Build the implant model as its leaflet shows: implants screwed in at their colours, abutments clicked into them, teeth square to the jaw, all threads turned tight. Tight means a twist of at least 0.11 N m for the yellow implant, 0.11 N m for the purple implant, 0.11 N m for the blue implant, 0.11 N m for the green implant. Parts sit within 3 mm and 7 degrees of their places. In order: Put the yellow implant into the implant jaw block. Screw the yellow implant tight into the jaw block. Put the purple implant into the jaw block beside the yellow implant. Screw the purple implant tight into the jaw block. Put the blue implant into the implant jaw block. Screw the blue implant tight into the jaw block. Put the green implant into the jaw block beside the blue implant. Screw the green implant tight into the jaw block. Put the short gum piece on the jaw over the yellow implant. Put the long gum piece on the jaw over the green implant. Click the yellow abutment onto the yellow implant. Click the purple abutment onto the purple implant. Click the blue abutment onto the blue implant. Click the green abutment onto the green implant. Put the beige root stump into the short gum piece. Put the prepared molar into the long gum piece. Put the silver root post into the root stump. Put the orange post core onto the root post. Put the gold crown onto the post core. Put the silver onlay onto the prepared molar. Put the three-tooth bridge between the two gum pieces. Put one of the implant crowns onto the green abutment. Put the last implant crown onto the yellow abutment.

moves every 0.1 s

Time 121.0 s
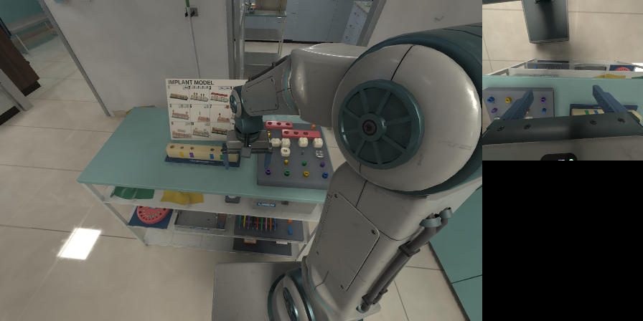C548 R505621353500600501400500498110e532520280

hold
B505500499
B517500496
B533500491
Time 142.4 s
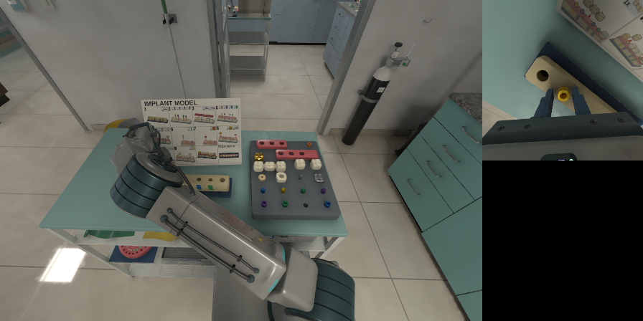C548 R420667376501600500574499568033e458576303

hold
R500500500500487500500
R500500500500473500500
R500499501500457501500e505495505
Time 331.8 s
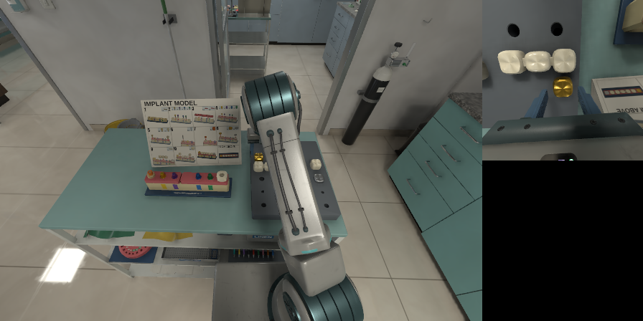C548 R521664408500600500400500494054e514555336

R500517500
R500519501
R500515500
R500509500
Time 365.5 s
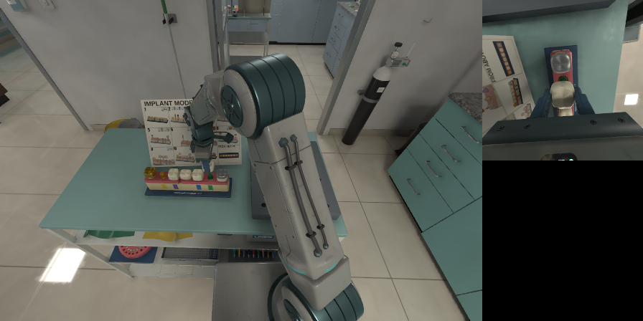C548 R469648376500600500498500400041e507538315

hold
hold
R500509500
R500518499
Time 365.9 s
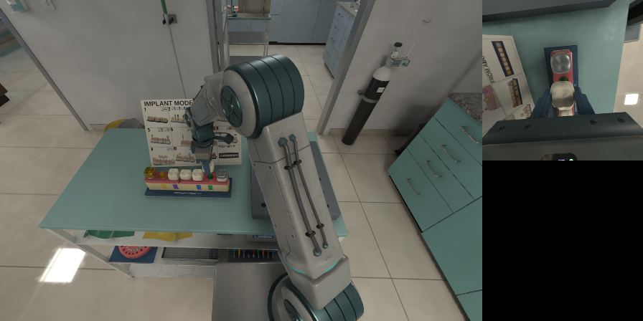C548 R469650376500600500498500400041e507539315

R500523499500501500500
R500521500
R501519500
R501518500
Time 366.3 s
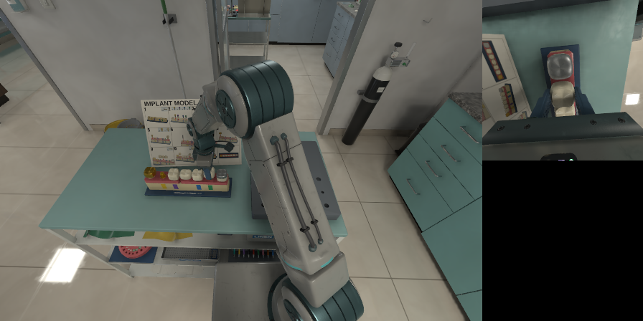C548 R469658376500600500497500400041e505542319

R500514500
R500510500
R500505500
hold
hold
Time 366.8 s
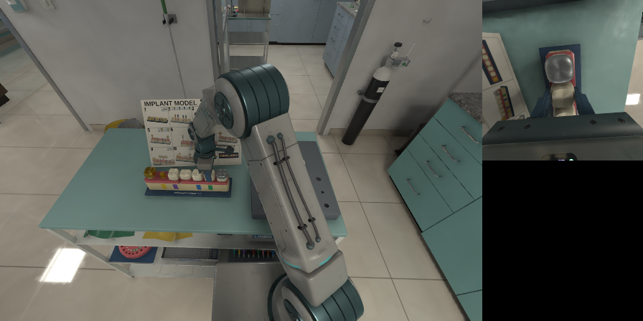C548 R469662376500600500497500400041e504544321

R500500500
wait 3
R500500500500500500513
hold
hold
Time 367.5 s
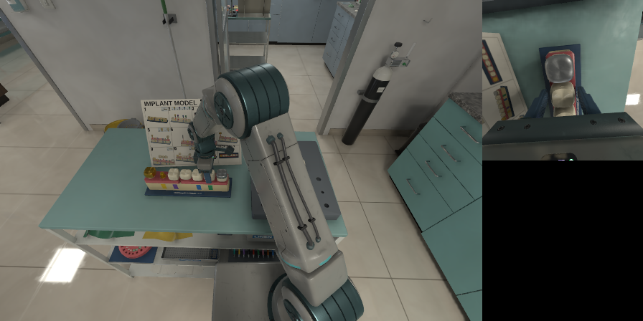C548 R469662375500600500497500400054e504544321

hold
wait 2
R500489500
R503478501
R517473504
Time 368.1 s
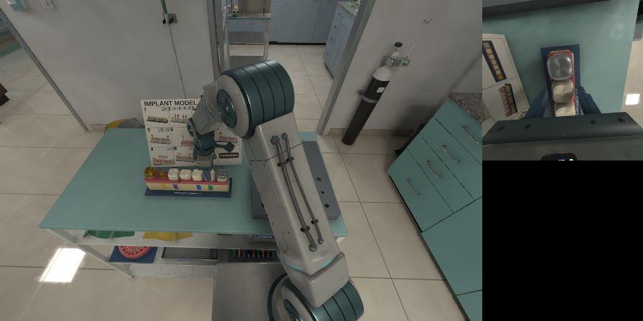C548 R470657376500600500497500400054e505542319

R534479507500499500500
R547488511
R553495512
R555498512
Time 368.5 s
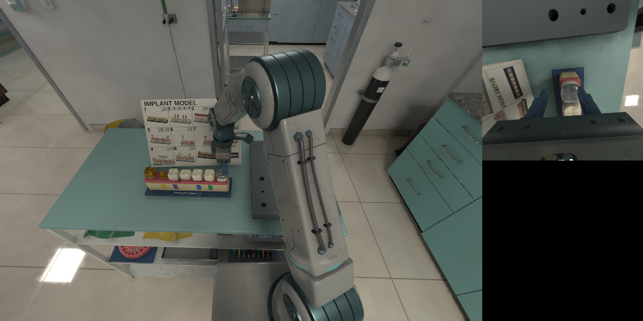C548 R485652379500600500498500400054e514538318

R556499512
R556500513500499500500
R556501513
R556500513
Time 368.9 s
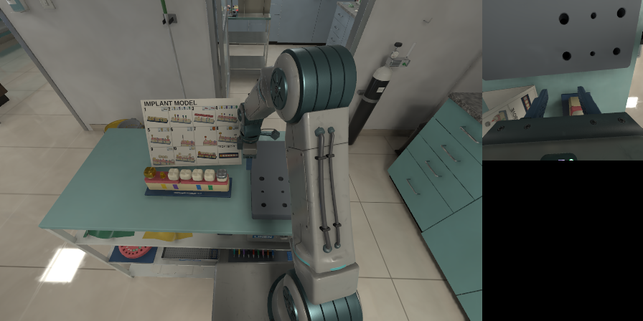C548 R511652385500600500499500400054e525537319

R556500512
R555500512e521502506
R555500513e520504507
R555500513500499500500e522505507
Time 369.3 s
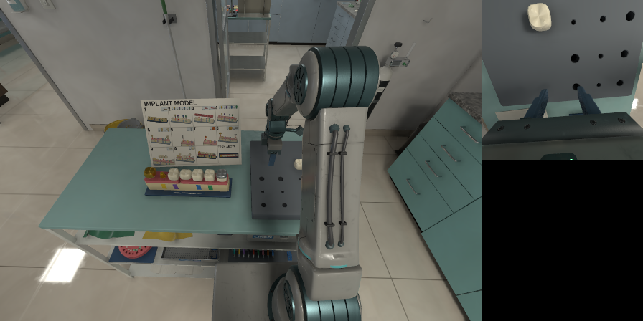C548 R533652390500600500499500400054e534537322

R556500512e524506508
R556500512
R554503512
R550510512
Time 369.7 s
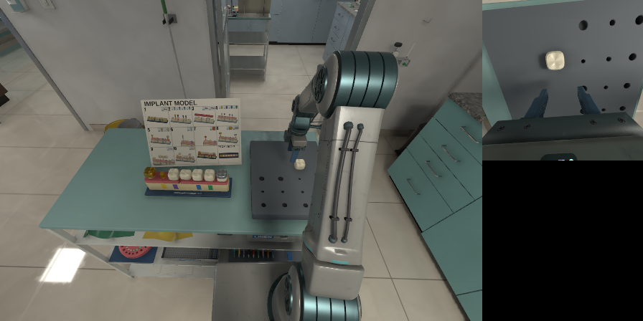C548 R555653395500600500500500400054e544540325

R543518510
R529524507500499500500
R515525503
R505517501
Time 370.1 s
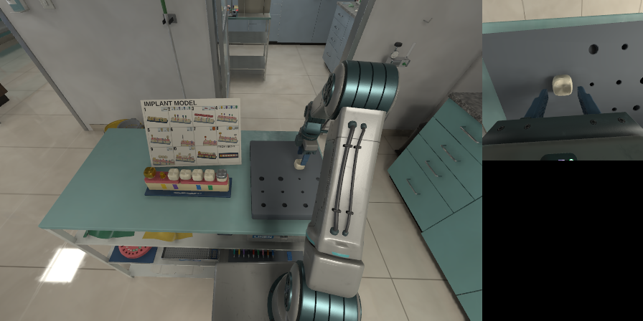C548 R565662397500600500501500400054e551546331

hold
hold
hold
hold
R500507500
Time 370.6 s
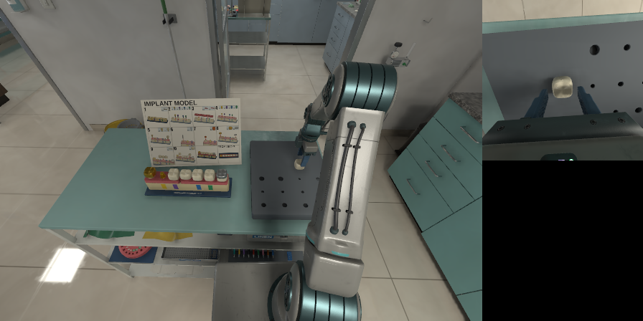C548 R565663397500600500501500400054e551547332

R499515501501501500500
R499520500
R499517500
R500511500
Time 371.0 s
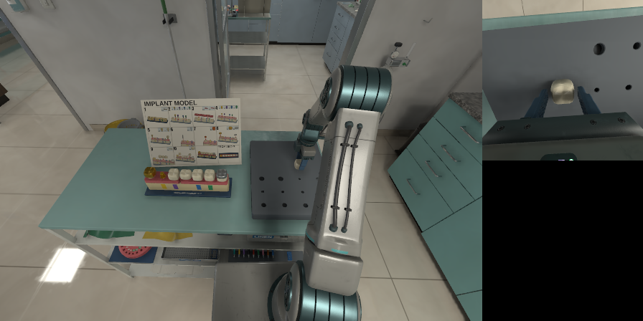C548 R565669397500600500500500400054e551550334

R500505501
hold
hold
R500500499500500500460
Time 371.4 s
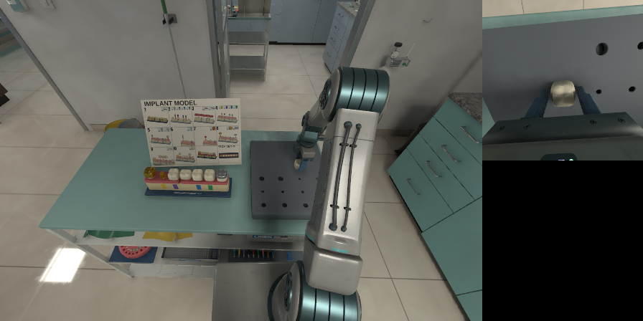C548 R565671397500600501500501400054e552551335

R500500499500500500460
R500500500500500500460
R500500500500500500490
R500500500500500500490
R500500500500500500490
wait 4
R500486500
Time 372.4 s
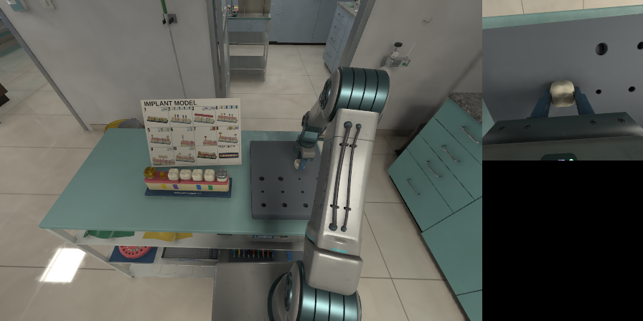C548 R565671397500600501500501400041e552551335

R500471500
R498455500
R494449499
R480451498
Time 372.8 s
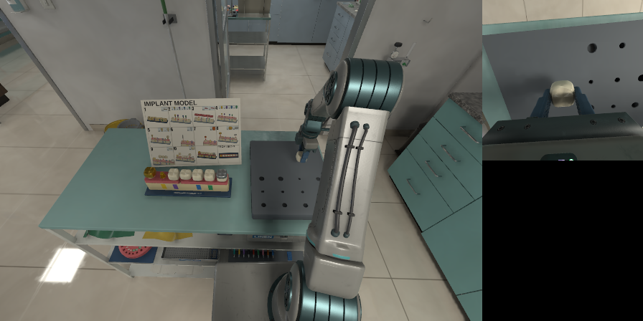C548 R564656397500600501500501400041e550543328

R465460495499500500500e477480480
R451476492
R444489492
R442498491
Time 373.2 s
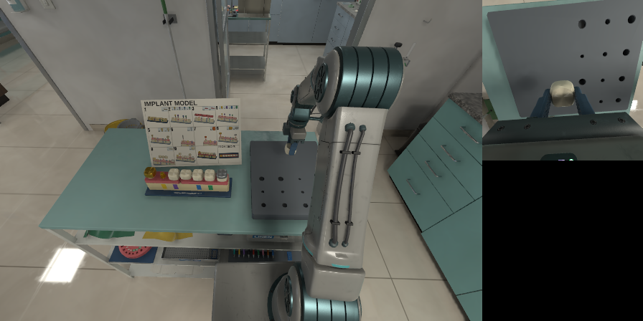C548 R550645395500600500500500400041e541537321

R441499492
R441500491
R441500492
R441500492500501500500
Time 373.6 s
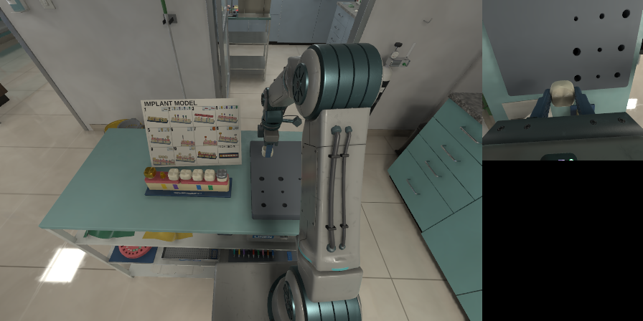C548 R523644391500600500500500400041e532536319

R441500492
R441500491
R442499492
R442499492
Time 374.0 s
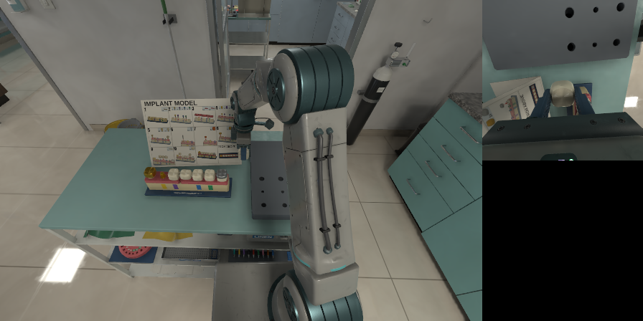C548 R500644388500600500499500400041e522536318

R441500492
R441501491
R441500491
R441500492e469511500
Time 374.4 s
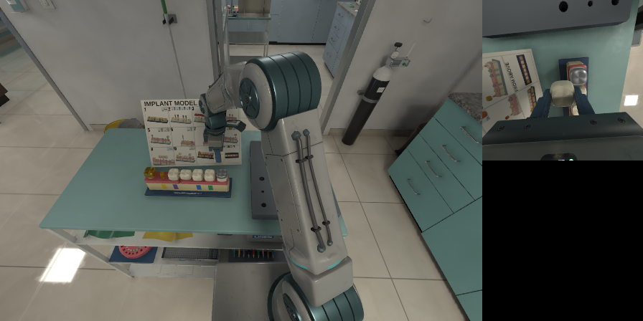C548 R476644385500600500499500400041e512539319

R441500492
R441500492
R442499492500501500500
R442500492
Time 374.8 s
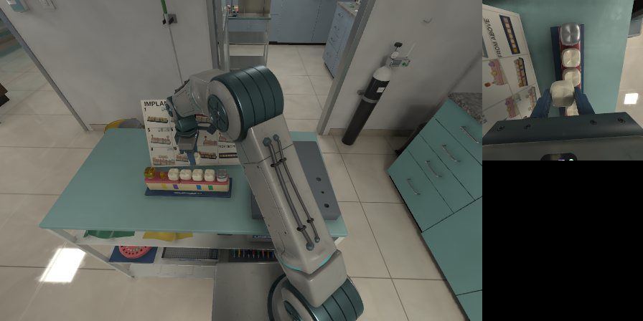C548 R455644382500600500499500400041e500545319

R441501492
R442501492
R445502492
R456506493
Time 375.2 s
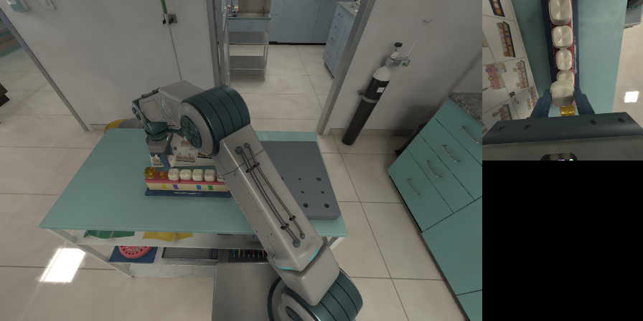C548 R432644379500600500498500400041e487554320

R468510495
R484507498
hold
hold
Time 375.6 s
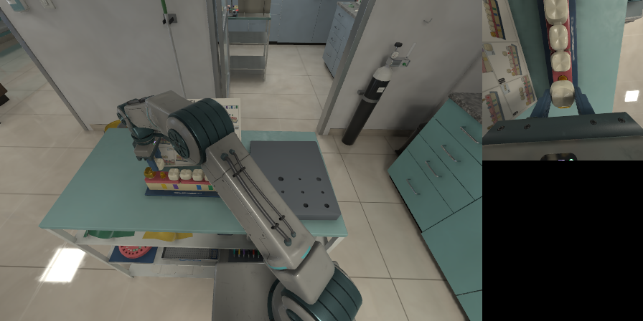C548 R421647377500600500498500400041e482559321

R501500500
hold
hold
R500509500
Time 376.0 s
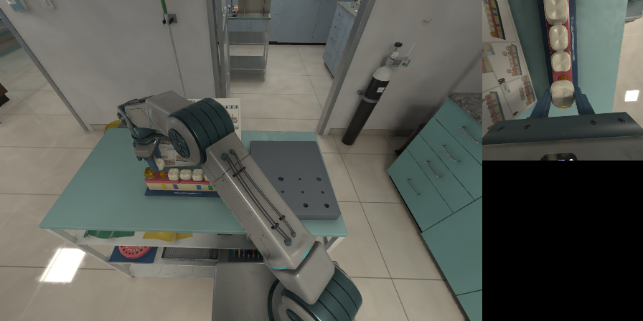C548 R421647377500600500498500400041e482559321

R500518500
R500525500
R500523500500501500500
R500520499
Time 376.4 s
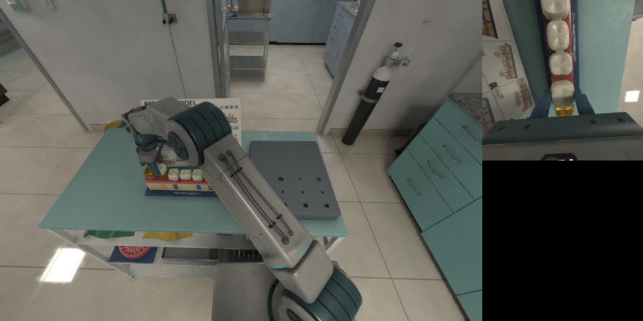C548 R421656377500600500497500400041e481563322

R500518499
R500515500
R501511500
R500506500
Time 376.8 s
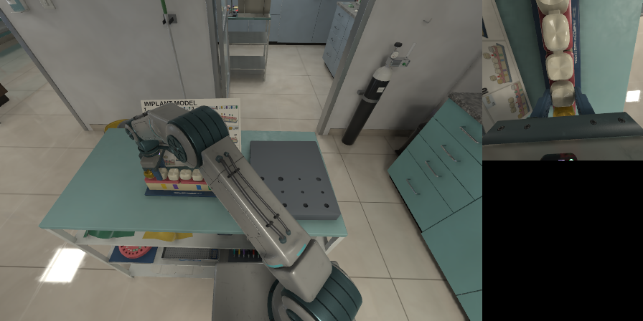C548 R421662377500600500497500400041e479565324

R500502500
hold
hold
R500502500500500500513
hold
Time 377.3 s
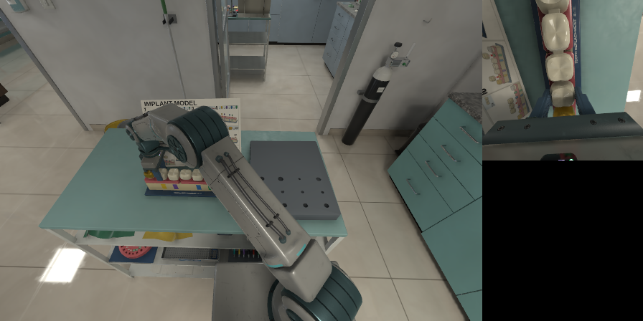C548 R420662377500600500497500400043e479565324

hold
hold
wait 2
R500487500
R500474500
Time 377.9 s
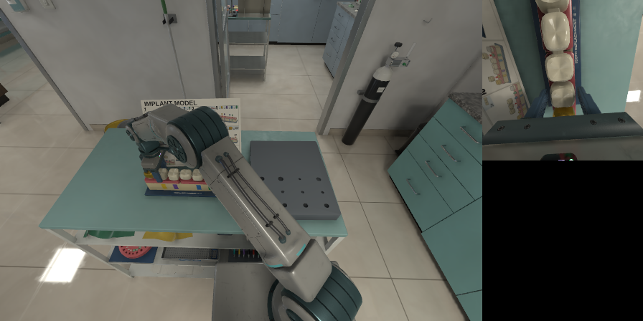C548 R421662377500600500497500400054e480565323

R501461500
R504458500
R511456500
R519457500
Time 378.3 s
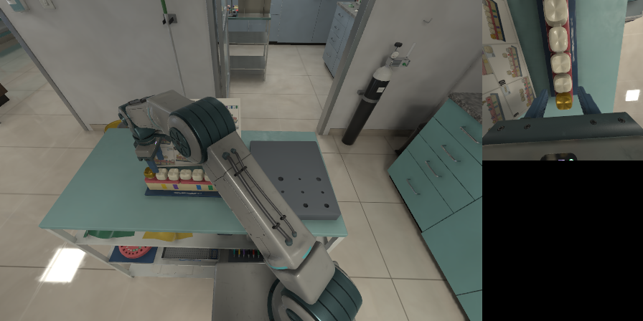C548 R421648377500600500497500400054e484558321

R530460499
R538465499
R543468499
R545469499e527473485
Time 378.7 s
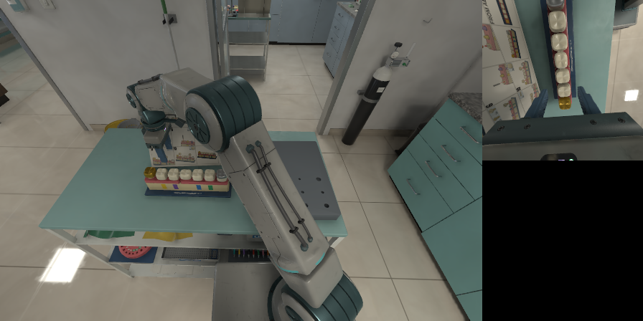C548 R436631376500600501497501400054e495546316

R544469499
R542471499
R535475500
R527482500
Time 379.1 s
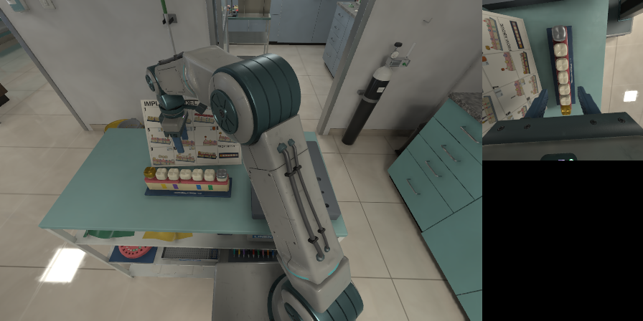C548 R452619376499600501497501400054e505536310

R514491500
R505497499499499499500
R501500500
hold
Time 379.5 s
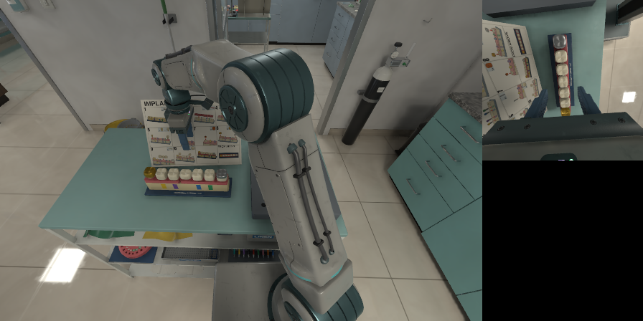C548 R456617376500600500498500400054e507535309

hold
hold
hold
hold
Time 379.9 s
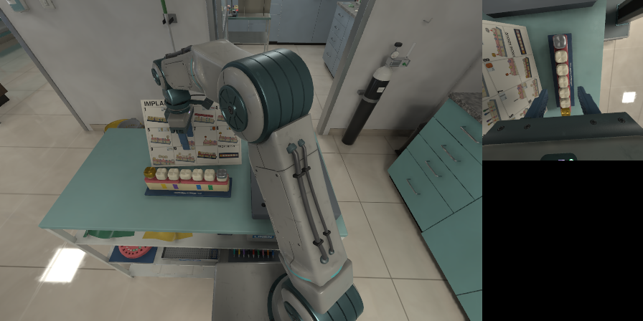C548 R456617376500600500498500400054e507535309

hold
hold
hold
hold
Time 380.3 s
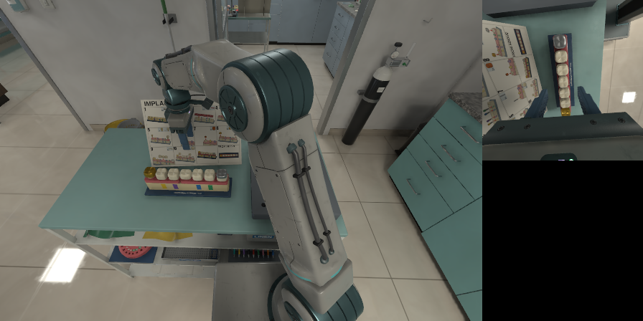C548 R456617376500600500498500400054e507535309

done
